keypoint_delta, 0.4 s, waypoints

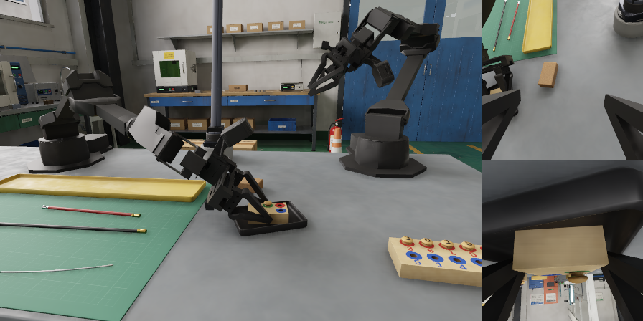R 38 234 487, 82 58 -2, 3 -1 100, 55. L 167 39 706, -71 71 -6, 22 30 93, 66. Camera 255, -1 28 96, 100 3 0

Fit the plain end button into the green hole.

R497499501499502496499501505 L500500500
